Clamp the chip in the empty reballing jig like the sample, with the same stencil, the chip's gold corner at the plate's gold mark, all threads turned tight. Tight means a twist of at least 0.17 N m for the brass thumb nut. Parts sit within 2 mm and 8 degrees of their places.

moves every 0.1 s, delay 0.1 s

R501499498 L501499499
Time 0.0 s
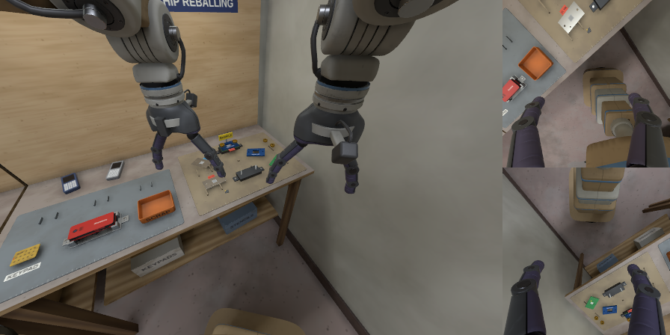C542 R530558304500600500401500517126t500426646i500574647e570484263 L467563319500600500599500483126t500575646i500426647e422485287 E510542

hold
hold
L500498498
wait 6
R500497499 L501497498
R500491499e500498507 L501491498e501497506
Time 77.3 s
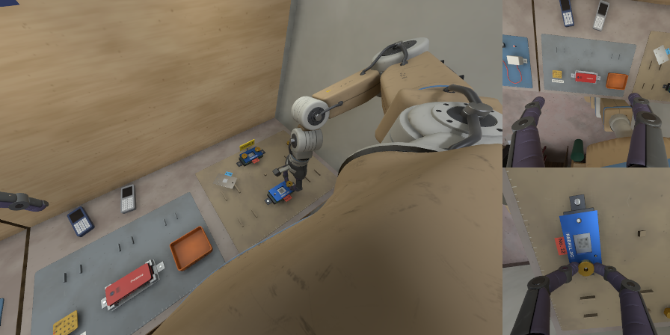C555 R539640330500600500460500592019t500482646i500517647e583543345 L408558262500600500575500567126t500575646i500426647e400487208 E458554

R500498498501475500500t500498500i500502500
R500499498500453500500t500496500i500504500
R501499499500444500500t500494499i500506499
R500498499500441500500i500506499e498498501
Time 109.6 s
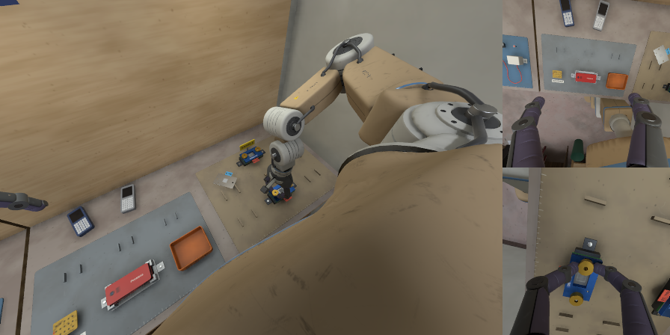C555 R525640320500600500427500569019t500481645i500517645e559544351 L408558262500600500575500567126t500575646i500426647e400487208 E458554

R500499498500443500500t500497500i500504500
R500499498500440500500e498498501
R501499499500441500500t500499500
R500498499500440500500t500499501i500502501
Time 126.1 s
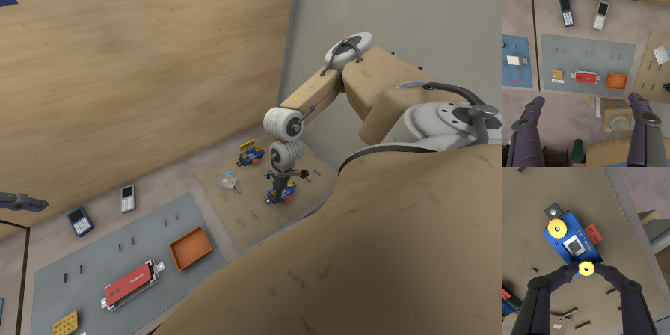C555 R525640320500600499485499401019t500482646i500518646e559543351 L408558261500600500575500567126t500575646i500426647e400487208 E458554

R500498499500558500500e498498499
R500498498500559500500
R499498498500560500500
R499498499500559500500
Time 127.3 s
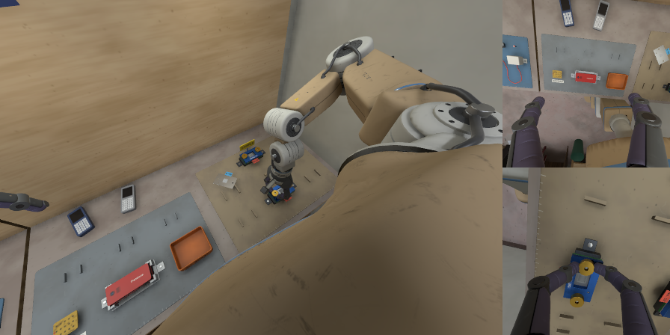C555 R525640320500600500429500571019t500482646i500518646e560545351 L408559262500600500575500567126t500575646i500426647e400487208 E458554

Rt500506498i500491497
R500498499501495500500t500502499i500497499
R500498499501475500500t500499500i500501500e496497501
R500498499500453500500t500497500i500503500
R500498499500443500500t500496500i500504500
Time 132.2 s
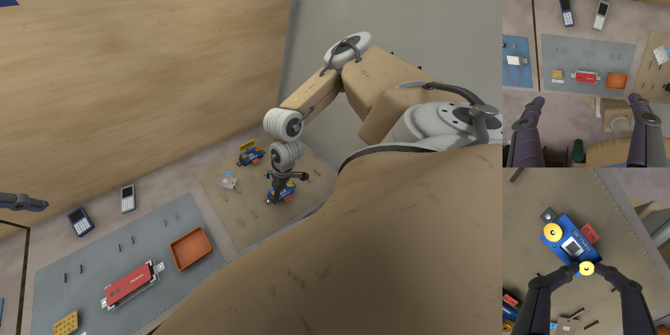C555 R525640320500600500474500403018t500483646i500518646e559543351 L408558261500600500575500567126t500575646i500426647e400487208 E458554

R500498499500559500500e500499500
R500498499500560500500
R499498499500559500500
R500499498500559500500
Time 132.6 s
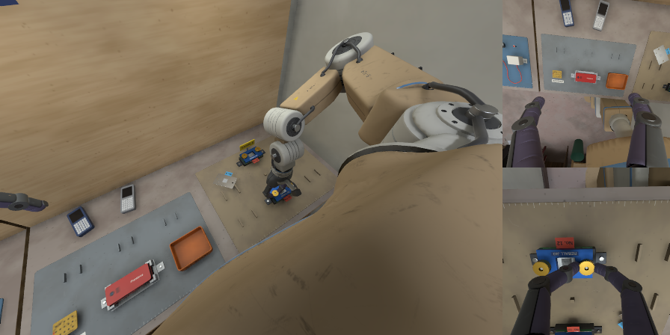C555 R525640320500600500405500469018t500483646i500518646e559544351 L408558261500600500575500567126t500575646i500426647e400487208 E458554

R500499498500560500500e499500500
R499498498500560500500
R499498499500557500500
R500499499500536500500
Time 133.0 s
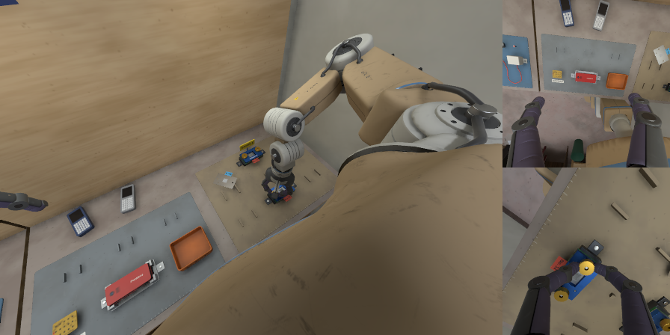C555 R525640320500600499416500554019t500482646i500518646e559544351 L408558261500600500575500567126t500575646i500426647e400487208 E458554

hold
R500498499501502500500
hold
R500499499500500500500
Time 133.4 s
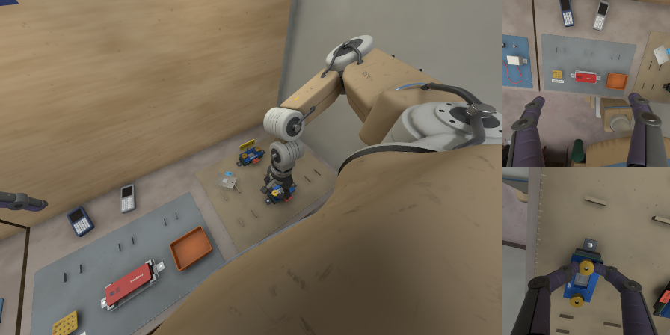C555 R525640320500600500429500571018t500482646i500518646e559544351 L408558262500600500575500567126t500575646i500426647e400487208 E458554

hold
hold
Rt500507498i500492498
R500498499500496500500t500502499i500497499
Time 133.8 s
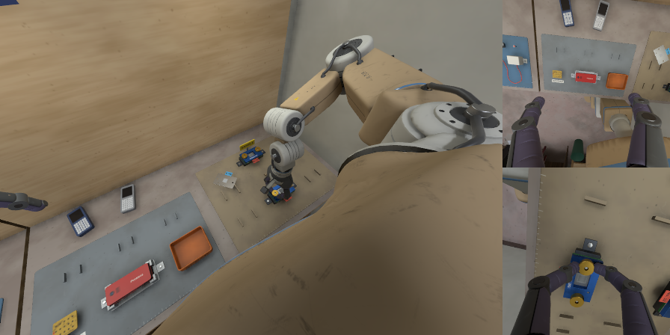C555 R525640320500600500429500570018t500482646i500518646e560545351 L408558262500600500575500567126t500575646i500426647e400487208 E458554

R500498499500475500500t500499500i500501500
R500499499500453500500t500497500i500503500e497497500
R500499499500443500500t500496500i500505500
R500499499500445500500t500505499i500495499
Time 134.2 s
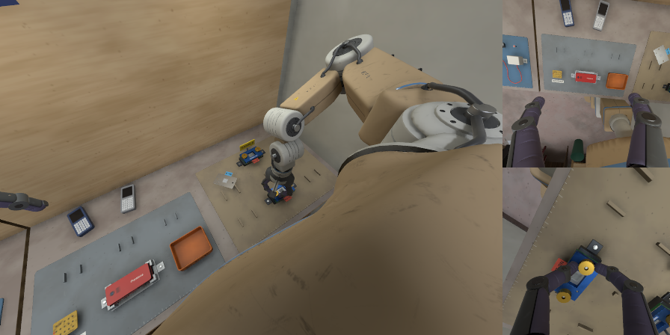C555 R525640320500600500405500531024t500479646i500520646e559544351 L408558262500600500575500567126t500575646i500426647e400487208 E458554

R501499499500466500500t500516494i500480493
R500498499500488500500t500524489i500467485
Rt500524488i500466482
R500498498501504500500t500524488
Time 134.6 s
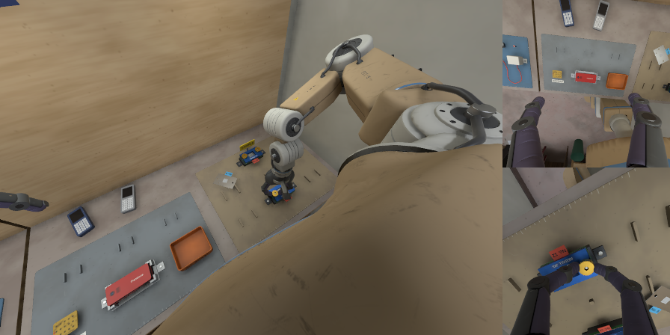C555 R525640320500600499401500489017t500483645i500517645e559544351 L408558261500600500575500567126t500575646i500426647e400487208 E458554

R500498498501525500500
R500498499500546500500e500499500
R500498499500556500500
R500498499500555500500
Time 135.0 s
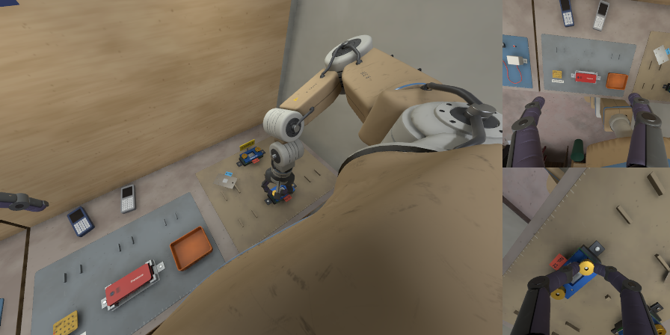C555 R525640320500600500406500535017t500483645i500517645e559544351 L408558261500600500575500567126t500575646i500426647e400487208 E458554

R500498498500536500500
hold
hold
hold
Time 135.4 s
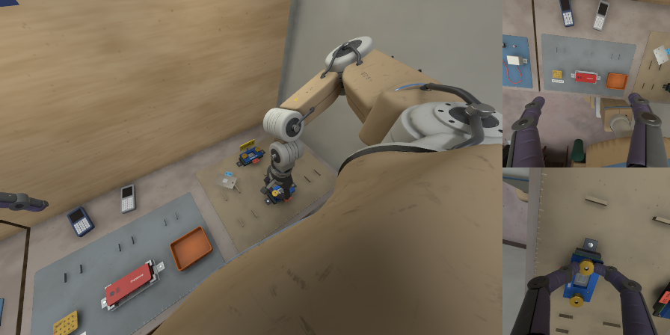C555 R525640320500600500428500570017t500483645i500517645e560545351 L408558261500600500575500567126t500575646i500426647e400487208 E458554

Rt500513495i500482493
Rt500499500i500499500
Rt500498500i500502500
R500498499t500496500i500504500
R500496499t500493500i500507500
R500491500t500497500i500503500
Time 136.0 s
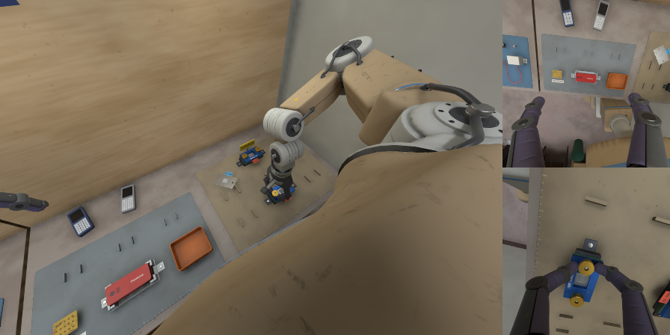C555 R525640320500600500429500570025t500479646i500521646e560545351 L408558261500600500575500567126t500575646i500426647e400487208 E458554

R498480503501499500500t500487500i500513500
R494469507501497500500t500486500i500514500e499476502
R487461516500493500500e501468501 Le501500502
R482458524500489500500i500506500e502463499
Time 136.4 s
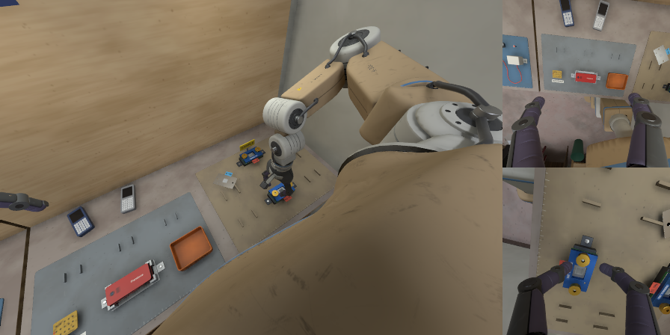C555 R523632322500600500427500569047t500467646i500531646e560539351 L408558261500600500575500567126t500575646i500426647e400487208 E458554

R484459521500487500500e501464497
R490464513500487499500i500501501e500472497
R495476506500491499500e500483498
R498487501500495500500e499489498
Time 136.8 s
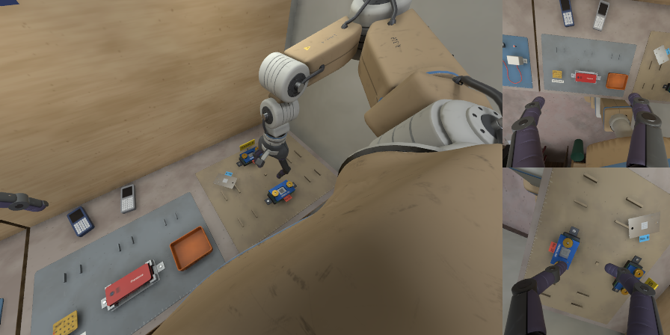C555 R517616330500600500416500555058t500462646i500537646e562525350 L408558261500600500575500567126t500575646i500426647e400487208 E458554

R500495499
hold
hold
hold
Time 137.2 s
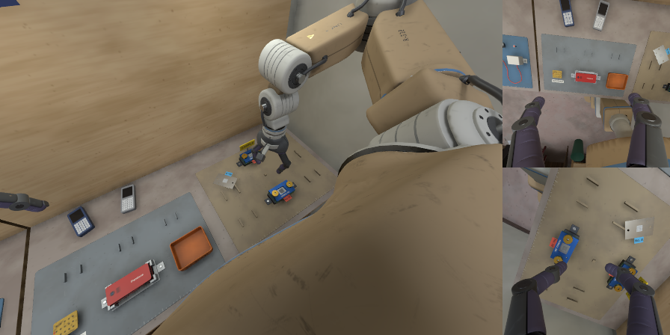C555 R517613331500600500414500551059t500462646i500537647e562522349 L408558261500600500575500567126t500575646i500426647e400487208 E458554

hold
hold
hold
hold
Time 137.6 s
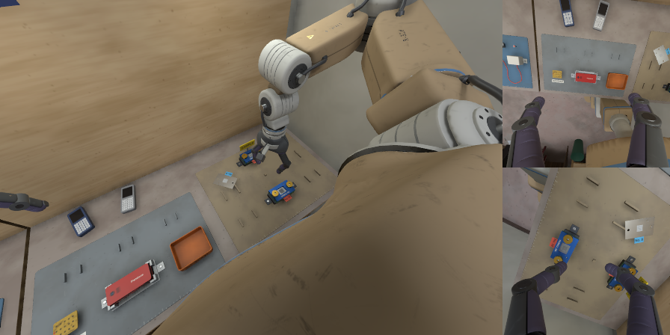C555 R517613331500600500414500551059t500462646i500537647e562522349 L408558261500600500575500567126t500575646i500426647e400487208 E458554

hold
hold
hold
hold
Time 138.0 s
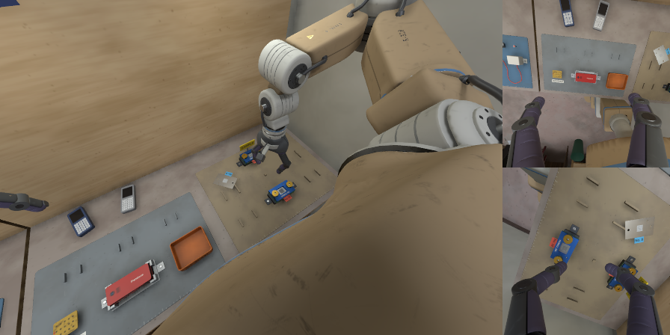C555 R517613331500600500414500551059t500462646i500537647e562522349 L408558261500600500575500567126t500575646i500426647e400487208 E458554

done
